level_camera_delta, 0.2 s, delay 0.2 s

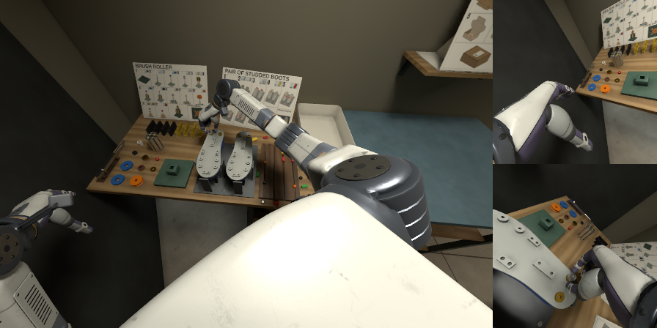R -169 538 578, 1 100 1, -100 1 -5, 11, tips 15 28 124, 15 65 126, 6 43 74, -10 41 65, -21 39 60. L -437 417 146, -5 98 20, 69 18 -70, 96, tips 15 12 123, 21 -106 124, 4 -106 125, -13 -107 122, -28 -104 102. Base. Head -40 54. Camera 670, 0 81 58, 100 0 0

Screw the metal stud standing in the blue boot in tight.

R499497500499446501501t500500500i500499500m500500500r500500500l500500500 L500500500
